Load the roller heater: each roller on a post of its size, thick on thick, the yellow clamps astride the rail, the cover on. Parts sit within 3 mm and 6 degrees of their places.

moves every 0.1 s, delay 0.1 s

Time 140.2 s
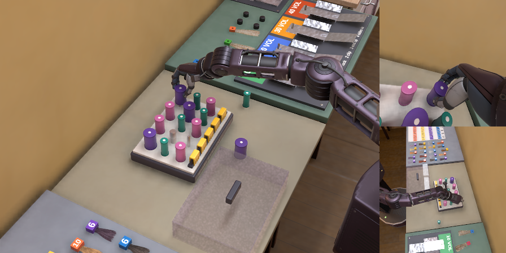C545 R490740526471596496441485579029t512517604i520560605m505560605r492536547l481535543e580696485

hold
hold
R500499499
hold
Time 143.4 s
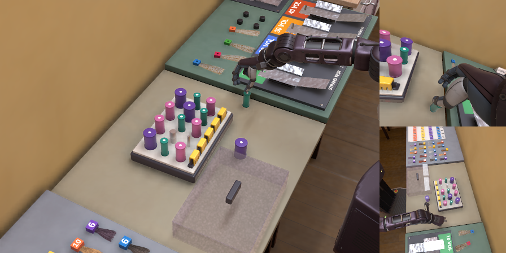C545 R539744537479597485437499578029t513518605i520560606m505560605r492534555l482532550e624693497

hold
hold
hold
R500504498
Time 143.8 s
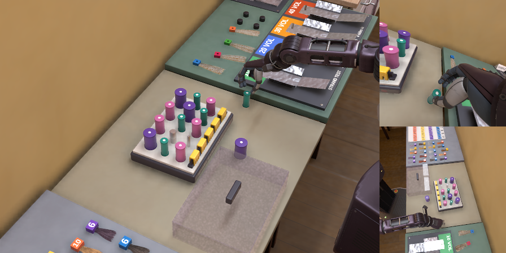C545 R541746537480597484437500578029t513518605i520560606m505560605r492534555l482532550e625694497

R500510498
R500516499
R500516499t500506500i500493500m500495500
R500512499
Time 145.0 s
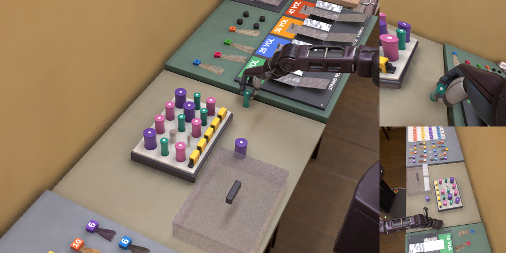C545 R541753537480597484437500578015t513525604i520552606m505553605r492534554l482533549e624697497

R494476492t502514496l501500498
R488466484r500500498
R479462474r500500498l500500498e492477498
R473464466
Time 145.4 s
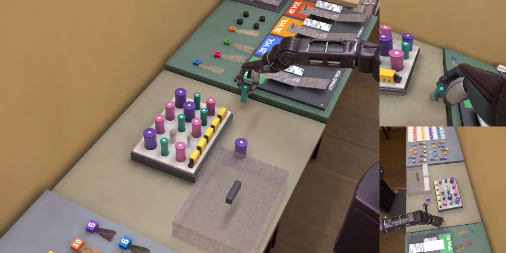C545 R537742532480597484437500578014t512525604i521551606m505553605r492534551l483533546e623692497

R467469460r500500498l500500498
R465474457
R463478455t503514496r500500498
R463481454
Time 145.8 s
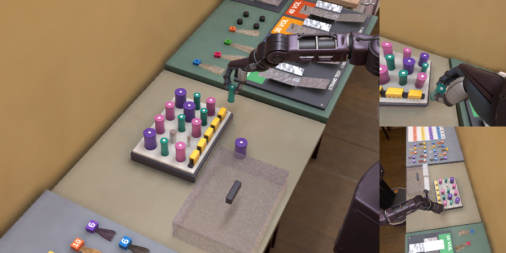C545 R526732519480597484437500578014t512525604i521551606m505553605r492533550l482533544e617686496

R462483454e466485492
R462485453r499501499l500501499e463483489
R462487453
R462490453
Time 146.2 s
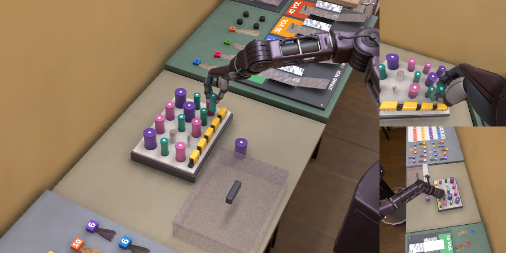C545 R509726500480597484437500578014t513525604i521551606m505553605r492534548l482534543e601679492

R464494456500499500500
R468501461r500501499l500501500
R477507471e474499488
R487510483
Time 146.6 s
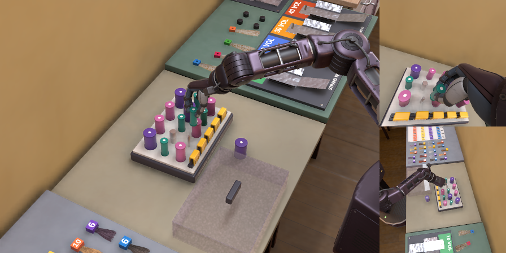C545 R498725486481597484436500577014t513525604i521551606m505553605r491535548l482534543e590678488

R495508493
hold
hold
hold
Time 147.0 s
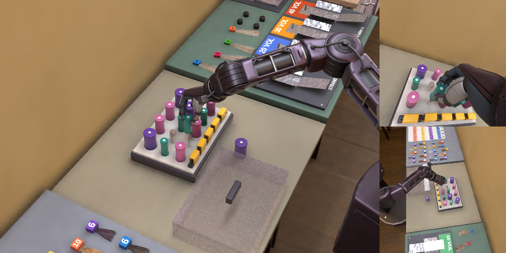C545 R496728484480597484436500577014t513525604i521551606m505553605r492535547l482535543e586678486

R500506498
R500511497501500499500
R500515498
R500514498
R500518499
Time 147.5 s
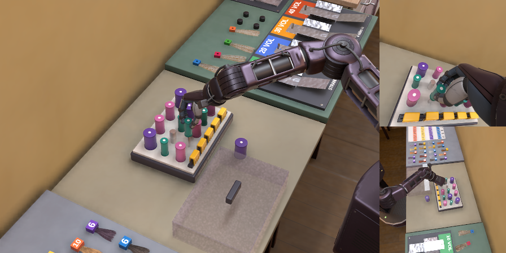C545 R496731483481597484436500577014t513525604i521551606m505553605r492535547l482535543e586680486

R500521499
R500522499
R500520498
R500512498
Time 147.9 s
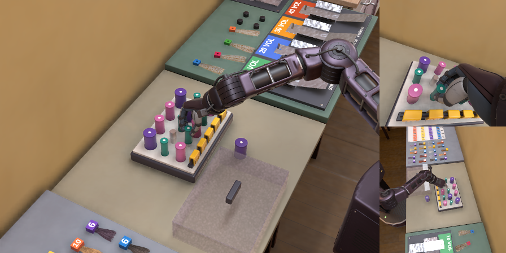C545 R496739483481597484436500577014t513525604i521551606m505553605r492535547l482535543e585684487

hold
hold
hold
R500500499t502508498i498495499m500497499
Rt501500500i500499500m500499500
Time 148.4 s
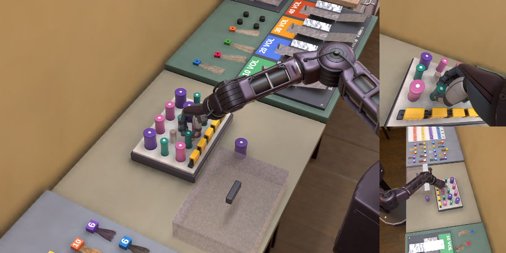C545 R496742483481597484436500577014t513525604i521551606m505553605r492535547l482535543e585686487

Rt500498500i500502500m500502500
R500497498t499496500i500504500m500504500
R500490498t499495500i500508500m500506500r500500501l500500501e499491498
R502482498t499498500i499504500m500503500l500499503
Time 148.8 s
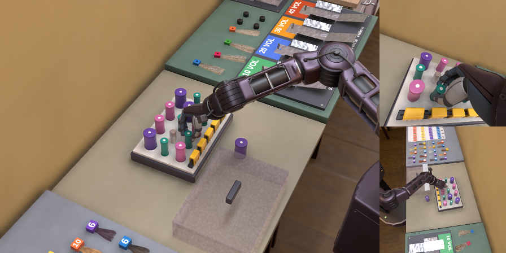C545 R496742483481597484436500577019t513522605i521554606m505555605r492535547l482535543e585686487

R512479499t500491500i499511499m500510500r500499505
R524482500m500509500r500499504l501498503
R540492501l501499503
R553501501r500500502l501499502
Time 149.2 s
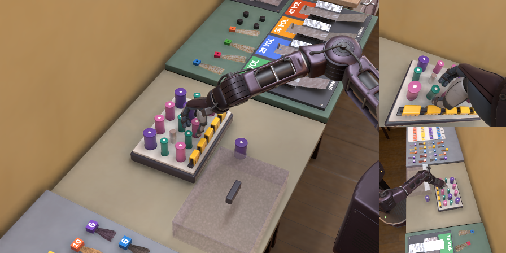C545 R500736483481597485436500577037t513514605i520565605m505564605r492534551l482533546e589682488

R560510501499500500500
R560514501r500500502l500500502e555506514
R552519500499500500500e547509510
R541521499r500500502e536510506
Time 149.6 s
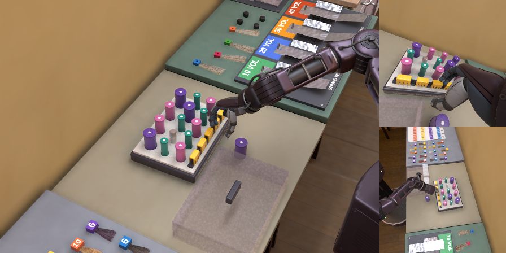C545 R521738484480597484437500577043t513512605i520567605m505567605r492534554l482532549e608682494

R526519499
R513514499500500500500
R504508499
hold
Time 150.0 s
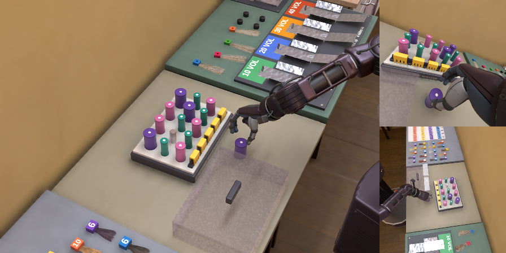C545 R532745485480597484437500577043t513512605i520567605m505567605r492534555l482533550e618686496

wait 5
R499500499
hold
hold
hold
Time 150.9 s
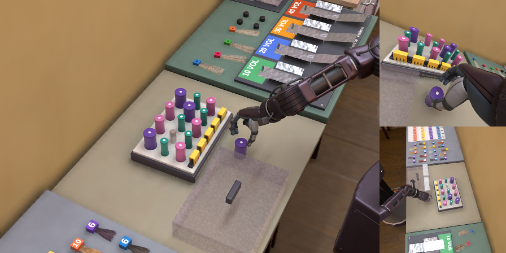C545 R532746485480597484437500577043t513512605i520567605m505567605r492534555l482533550e618687496

R500504499
R500510499
R500515499
R500516499t500505500i500495500m500495500
R500512499
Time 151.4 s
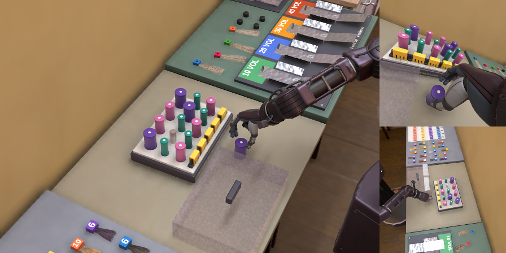C545 R532750485480597484437500577043t513512605i520567605m505567605r492534555l482533550e617690497

R500507499t500505500i500495500m500495500
Rt500505500i500496500m500495500
Rt499505500i500496500m500495500
Rt499500500i500498501m500499500
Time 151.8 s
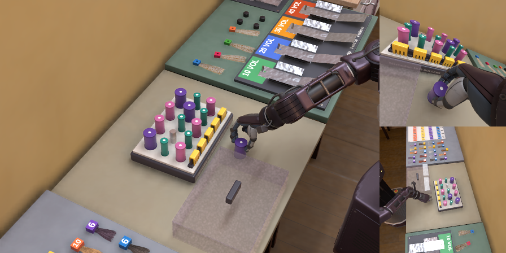C545 R532753485480597484437500577032t513516605i520562605m505561605r492534555l482533550e617691497

Rt500505499i500499500m500498499
Rt501511497i499497499m500496498r500500498l500500498
R500496499t501515497i499495499m500494498l501500498
R499489499i499494499r500500497
